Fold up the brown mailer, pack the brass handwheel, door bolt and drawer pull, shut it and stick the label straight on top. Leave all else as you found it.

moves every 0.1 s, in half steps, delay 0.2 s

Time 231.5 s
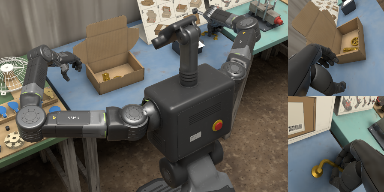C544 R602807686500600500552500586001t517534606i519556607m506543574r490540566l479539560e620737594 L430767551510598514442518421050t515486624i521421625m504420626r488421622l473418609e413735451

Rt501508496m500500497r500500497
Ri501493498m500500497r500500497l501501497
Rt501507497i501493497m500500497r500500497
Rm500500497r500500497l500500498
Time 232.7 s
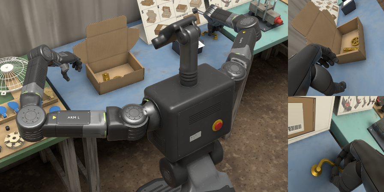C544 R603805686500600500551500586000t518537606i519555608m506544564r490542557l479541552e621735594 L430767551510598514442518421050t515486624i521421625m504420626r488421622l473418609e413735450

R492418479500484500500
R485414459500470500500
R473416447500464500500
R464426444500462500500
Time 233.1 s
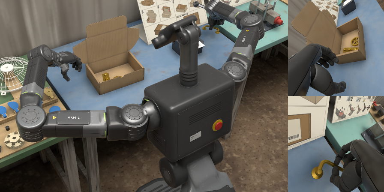C544 R602793684500600500547500588000t517537606i520555608m506545563r490542556l478542551e625731592 L430767551510598514442518421050t515486624i521421625m504420626r488421622l473418609e413735450

R456440444498462501500
R451450443498462501500
R447462444500462500500e522494482
R448470446500462500500
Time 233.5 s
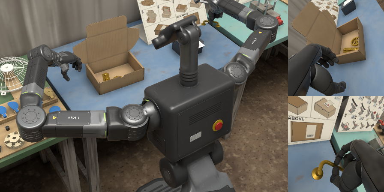C544 R595778673500600500522500597000t517537606i520555608m506545563r490542556l478542551e636728585 L430767551510598514442518421050t515486624i521421625m504420626r488421622l473418609e413735450

R445478444498462501500
R445484444498464501500
R442488446498464501500
R442490447500462500500
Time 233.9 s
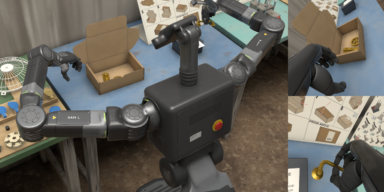C544 R582772661501600500491500600000t517537606i520555608m506545563r490542556l478542551e641728581 L430767551510598514442518421050t515486624i521421625m504420626r488421622l473418609e413735451

R442494446501462502500
R442496446499462502500e496496501
R442498447498462501500e493490504
R440498448500462500500
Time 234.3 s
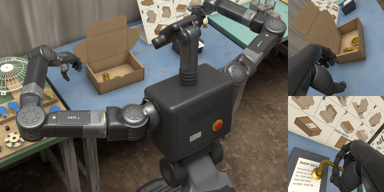C544 R571771652500600501468500595000t517537606i520555608m506545563r490542556l478542551e642729580 L430767551510598514442518421050t515486624i521421625m504420626r488421622l473418609e413735451

R440500448500464500500
R438502448498464501500t502508496i501490494r500501499
R439500450498462501500
R438500448500462500500
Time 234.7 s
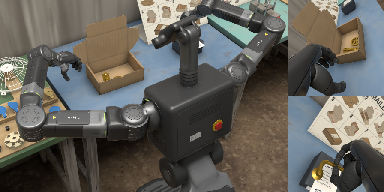C544 R556771640501600500441500581000t517537606i520555608m506545563r490542556l478542551e639727582 L430767551510598514442518421050t515486624i521421625m504420626r488421622l473418609e413735451

R438498448501462502500e475484513
R438498448501464502500
R437498451500464500500t503509495i497491493
R437500451498462501500
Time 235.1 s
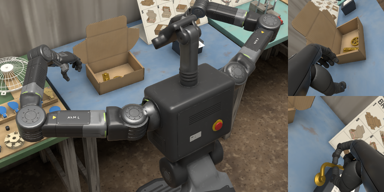C544 R544772631500600500423500564000t517537606i524553608m506545563r490543556l478542551e635725585 L430767551510598514442518421050t515486624i521421625m504420626r488421622l473418609e413735451

R437500451498462501500
R437500453501464502500i502492494
R437500453501464502500e451486520
R435502453500462500500e446492523
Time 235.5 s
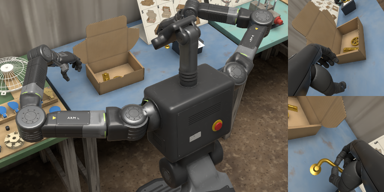C544 R529772620501600500407501538000t519537607i519554608m506545563r490543556l478542551e625723590 L430767551510598514442518421050t515486624i521421625m504420626r488421622l473418609e413735451

R435500453500462500500e442496522
R435504453498464501500e439500521
R436502455499464502500e439502519
R434504456501462502500e432506518
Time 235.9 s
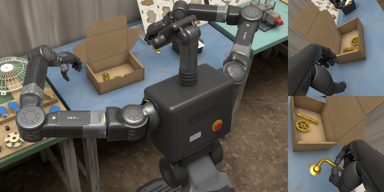C544 R516773611501600500401501514000t519537606i519555608m506545563r490543556l478542551e617722594 L430767551510598514442518421050t515486624i521421625m504420626r488421622l473418609e413735451

R435506458500462500500e428506516
R433506458500464500500
R431508461500464500500
R432514465500464500500
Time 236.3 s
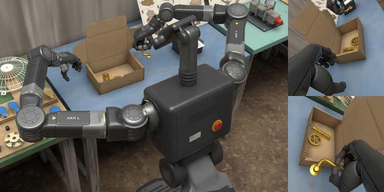C544 R500774602500600500401500483000t519537606i519555608m506545563r490543556l478542551e598722598 L430767551510598514442518421050t515486624i521421625m504420626r488421622l473418609e413734450

R431516475501464502500
R435520483501464502500
R460514490498478501500e443518497
R488504495
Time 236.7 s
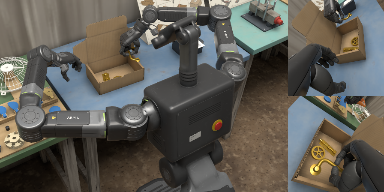C544 R487777596500600500408500461000t519537606i519555608m506545563r490543556l478542551e585727600 L429767551510598514442518421050t515486624i521421625m504420626r488421622l473418609e413735450

R504496499501500502500
hold
R502500501t500509496i502491494
R502524501
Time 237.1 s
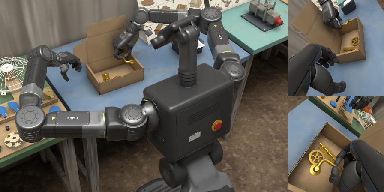C544 R481780595500600499412500452000t519537606i519555608m506545563r490543556l478542551e578729600 L429767551510598514442518421050t515486624i521421625m504420626r488421622l473418609e413735450

R502548501
R504562501
R504560499e496526501
R504560499
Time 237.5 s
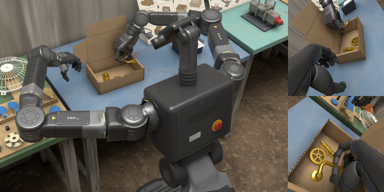C544 R481786595500600499412500452000t518537607i523554608m506545563r490543556l478542551e578734600 L429767551510598514442518421050t515486624i521421625m504420626r488421622l473418609e413735450

R503556497
R504544499
R502524499t502509495i497490493
R502514499
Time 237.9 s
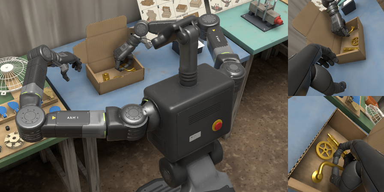C544 R482799595500600499412500452000t518537607i523554608m506545563r490543556l478542551e577739600 L429767551510598514442518421050t515486624i521421625m504420626r488421622l473418609e413735450

R502512499
R502512499
R502512499
R504508499
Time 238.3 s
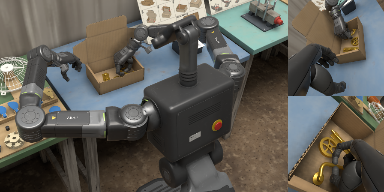C544 R482803595500600500412500452000t518537607i525553608m506545563r490543556l478542551e577741600 L430767551510598514442518421050t515486624i521421625m504420626r488421622l473418609e413735450

R504506499t503507497
R504504499t501502499i498498499
R504500501t500499500i500501500
Rt500499500i501502500
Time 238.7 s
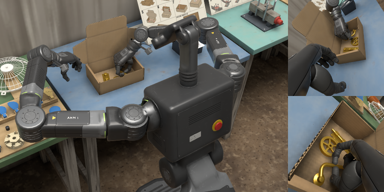C544 R481804595499600500412499452000t518537606i525553607m506545563r490543556l478542551e577742600 L430767551510598515442518421050t515486624i521421625m504420626r488421622l473418609e413735450

Rt500499500i501502500
Rt500498500i501503500
R503500497t500495500i500508501m500499503r500498502l500499502
R503500497502500499500i496511501m500499507r500499504l500499503
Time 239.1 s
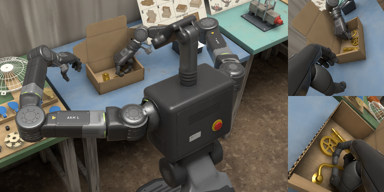C544 R481804595500600499412499452000t517535607i525554607m506545563r490543556l478542551e577742600 L429767551510598514442518421050t515486624i521421625m504420626r488421622l473418609e413735450

Ri494511501m500498507r500497505l501497504
Ri492507501m500500506r500499506l501499505
R502496499i493503500m500500504
R502478499i497498500m500501503r500501503l500500503
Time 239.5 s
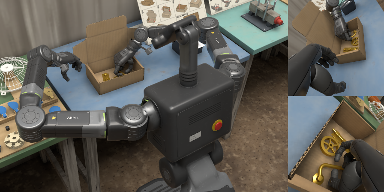C544 R482804595500600500412500452009t517531607i520566608m506543570r490540560l478539555e577742600 L429767551510598514442518421050t515486624i521421625m504420626r488421622l473418609e413735450

R502456499i500496500r500500502e500474500
R502432499r500500502e500462500
R502416499i500498500l501500501e502458499
R502408499e501458498
